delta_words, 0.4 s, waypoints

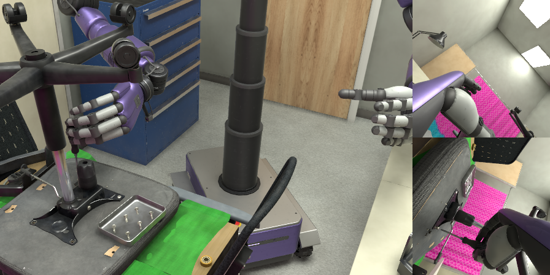R -368 691 1153, -91 19 -38, 36 -10 -93, 26, tips 26 55 217, 37 106 219, 7 109 219, -22 104 212, -48 107 191. L 424 525 1064, -99 -10 -11, -13 24 96, 168, tips 26 18 216, 37 -182 218, 7 -183 219, -22 -184 213, -49 -181 180. Camera 1605, 1 52 86, 100 -2 0

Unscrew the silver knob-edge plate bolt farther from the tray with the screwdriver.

R left 3 away 1 ccw 15 close 15t501528491i499482494m500495498r501496499l500501500 L right 0 tipaway 0
